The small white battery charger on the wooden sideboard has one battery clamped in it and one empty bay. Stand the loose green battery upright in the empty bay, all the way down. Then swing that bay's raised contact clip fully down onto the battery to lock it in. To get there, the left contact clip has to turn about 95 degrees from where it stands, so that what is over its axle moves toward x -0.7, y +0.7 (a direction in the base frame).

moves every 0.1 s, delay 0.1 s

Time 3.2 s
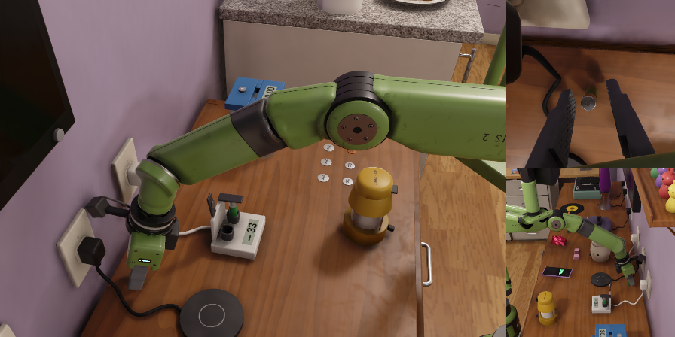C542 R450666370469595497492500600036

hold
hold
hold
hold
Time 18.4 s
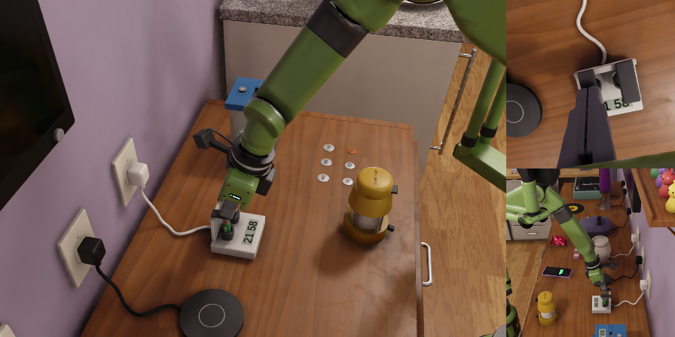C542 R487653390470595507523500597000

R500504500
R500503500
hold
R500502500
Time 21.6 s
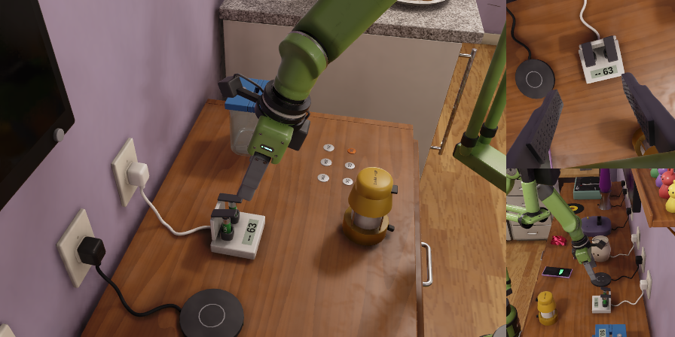C542 R498628388470595507523500597070

R485520504500500500460
R478531505500500500460
R476536505500500500460
R481535504500500500460
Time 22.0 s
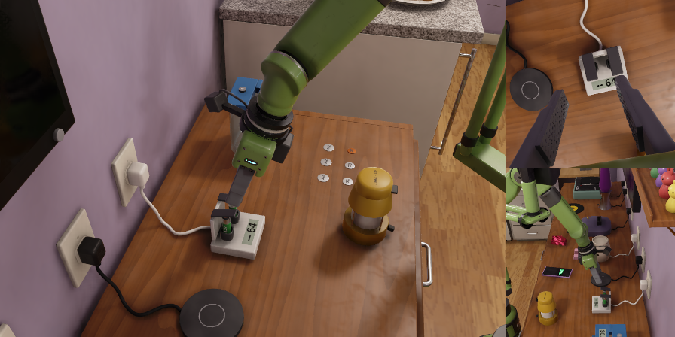C542 R491637389470595507523500597049

R489529503500500500460
R495522501
R498519500
R499516500
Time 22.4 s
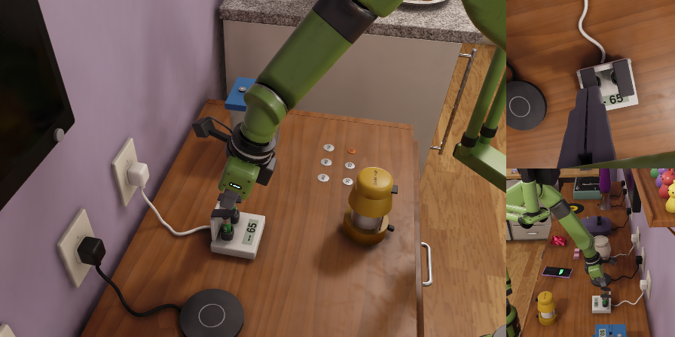C542 R487648390470595507523500597000

R500513500
R500509500
R500506500
R500506500
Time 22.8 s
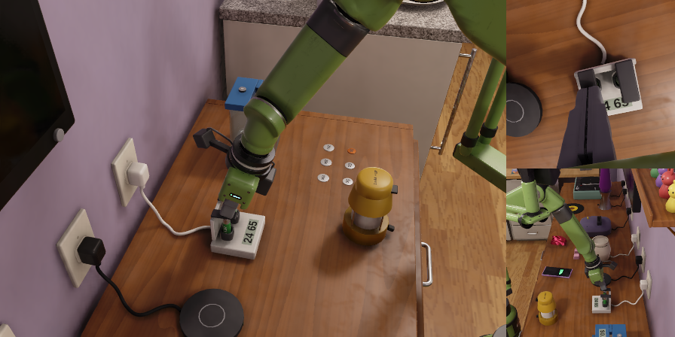C542 R487652390470595507523500597000

R500508500
hold
hold
hold
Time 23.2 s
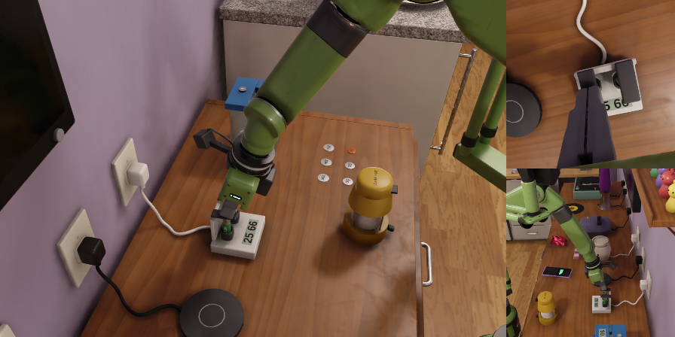C542 R487653390470595507523500597000

R500506500
R500505500
R500504500
R500503500
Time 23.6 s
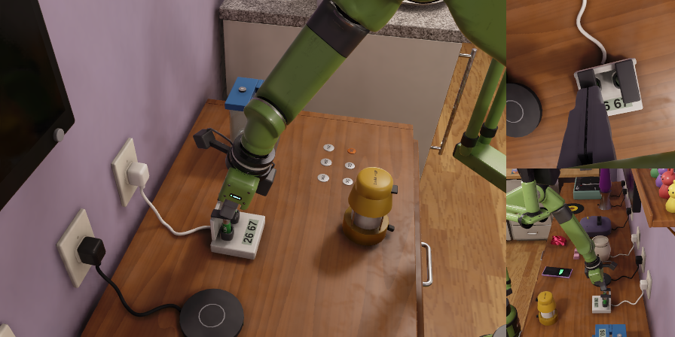C542 R487653390470595507523500597000

hold
R500502500
hold
R500501500
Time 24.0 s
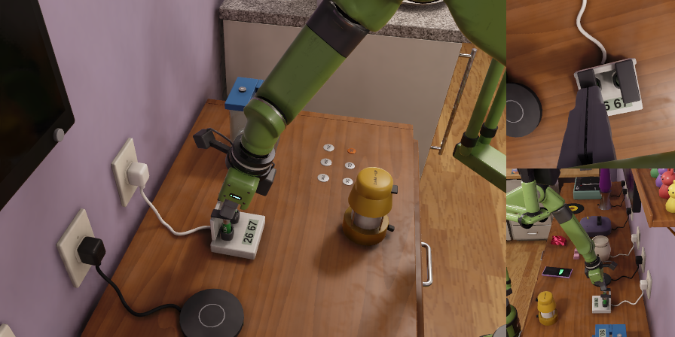C542 R487653390470595507523500597000

hold
R500500500
hold
R500499500
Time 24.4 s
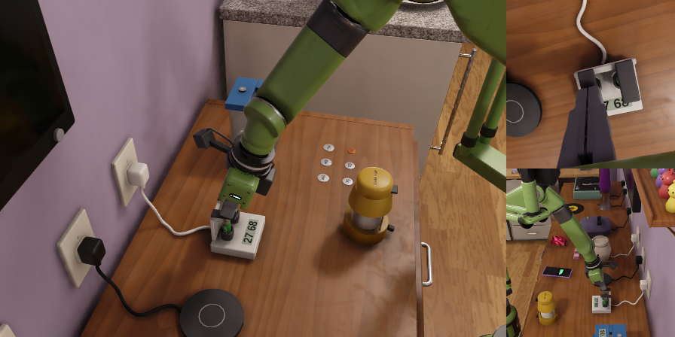C542 R487652390470595507523500597000

R500498500
R500495500
R500493500500500500520
R500492500
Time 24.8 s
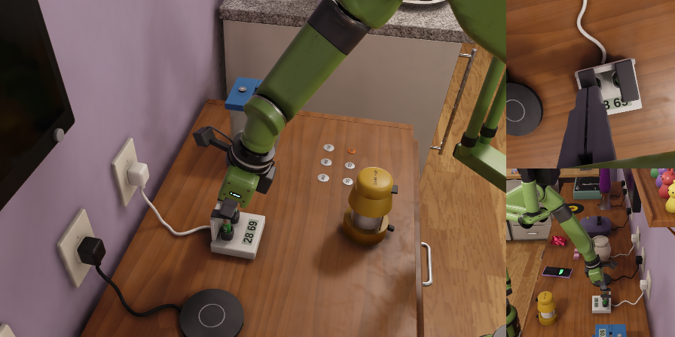C542 R487651390470595507523500597000

R500491500
R500492500
R500492500
hold
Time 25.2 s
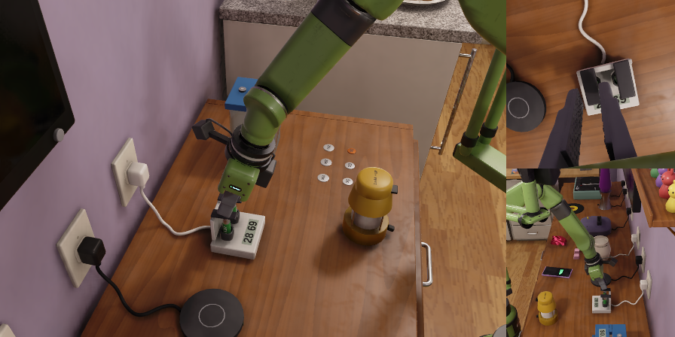C542 R487648390470595507523500597020

hold
hold
R506489499500500500540
R513477497500500500540
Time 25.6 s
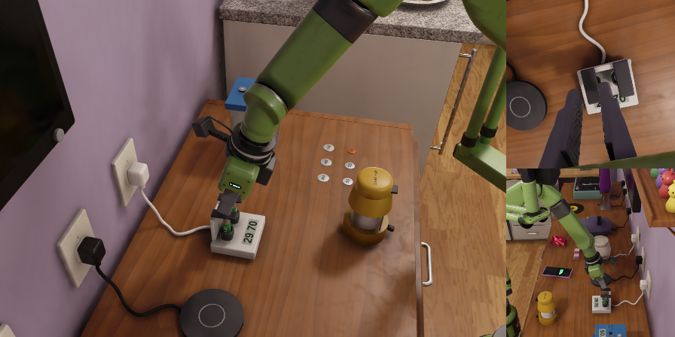C542 R487647390470595507523500597020

R520464496500501500540
R523459495500501500540
R520465495500500500540
R514476496500500500529
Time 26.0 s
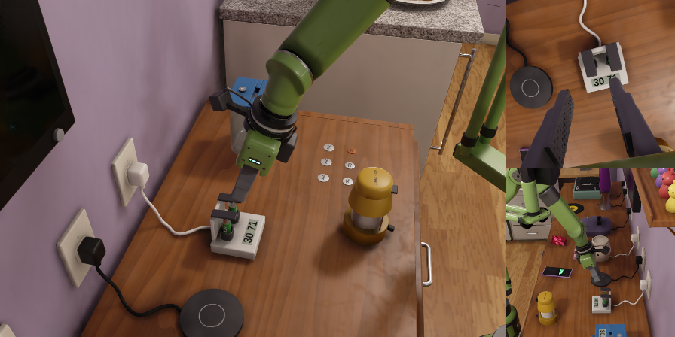C542 R495632388470595508524500597049

R508488498
R503495500
hold
hold
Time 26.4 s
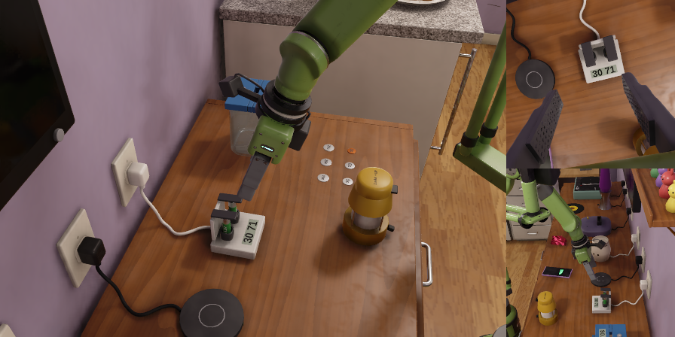C542 R498628388470595508524500597071

hold
hold
hold
hold
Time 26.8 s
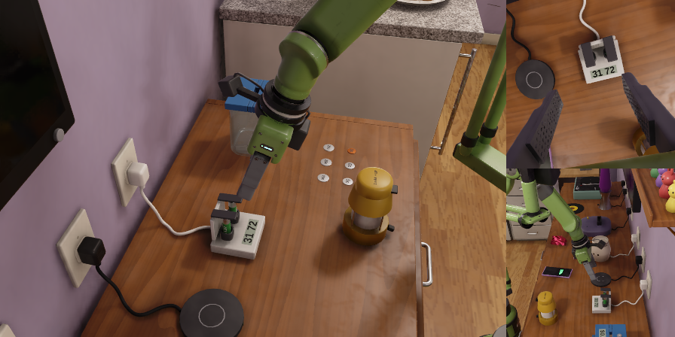C542 R498628388470595508524500597071

hold
hold
hold
hold
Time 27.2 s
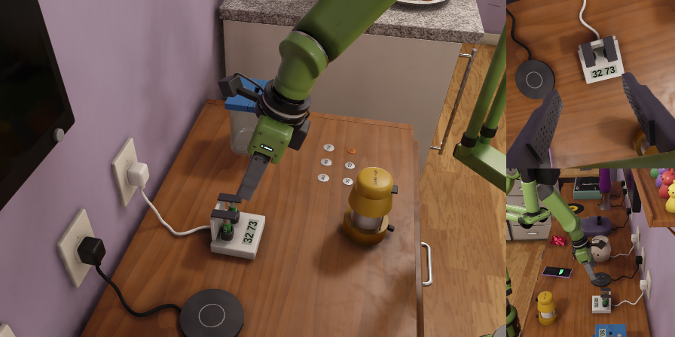C542 R498628388470595508524500597071

hold
hold
hold
hold
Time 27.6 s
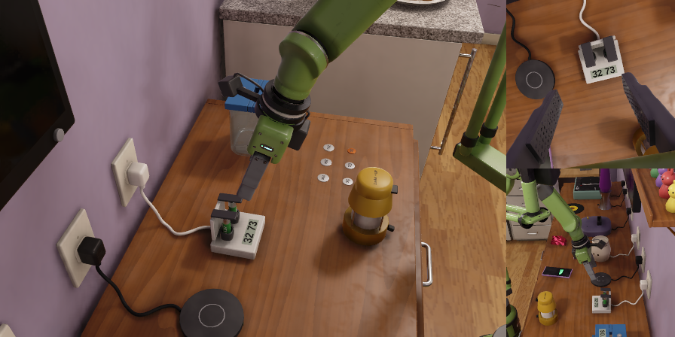C542 R498628388470595508524500597071

hold
hold
hold
hold
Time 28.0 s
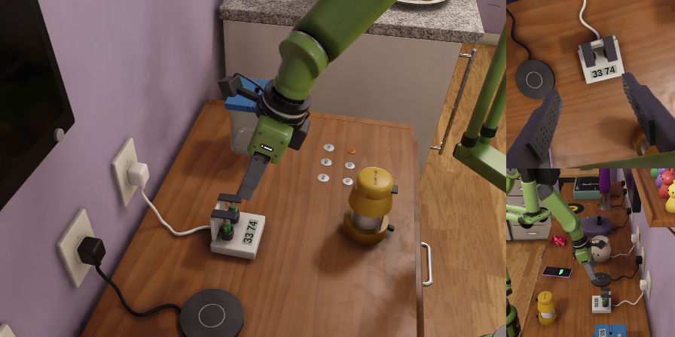C542 R498628388470595508524500597071

hold
hold
hold
hold
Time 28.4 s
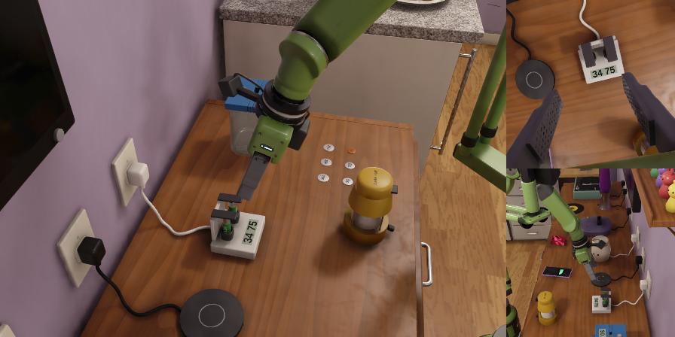C542 R498628388470595508524500597071

hold
hold
hold
hold
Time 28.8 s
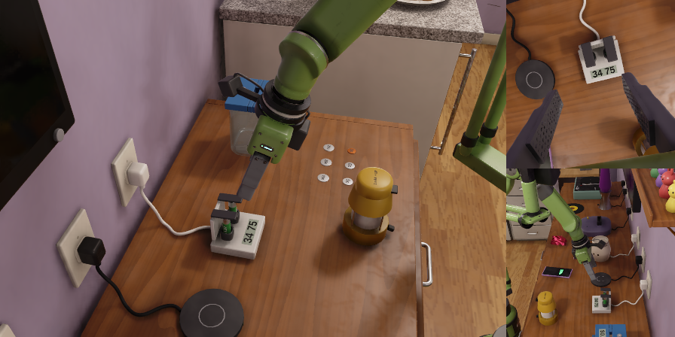C542 R498628388470595508524500597071

hold
hold
hold
hold
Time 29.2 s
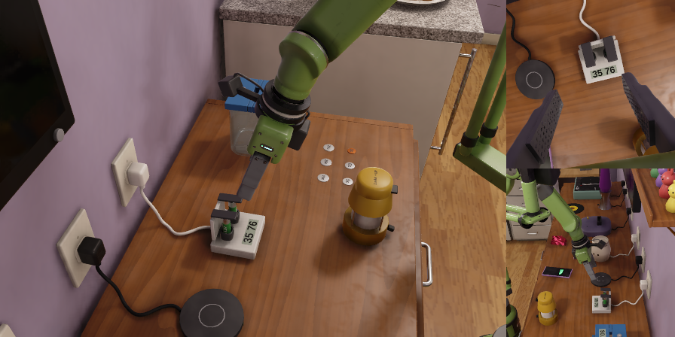C542 R498628388470595508524500597071

hold
hold
hold
hold
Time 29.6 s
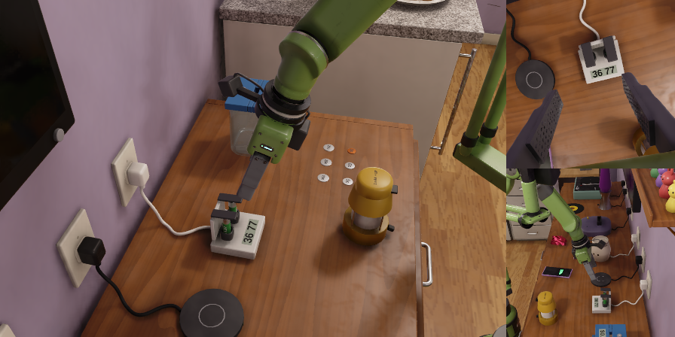C542 R498628388470595508524500597071

hold
hold
hold
hold
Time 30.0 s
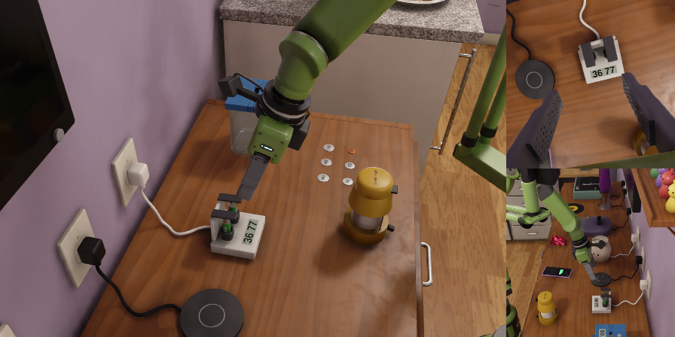C542 R498628388470595508524500597071

done
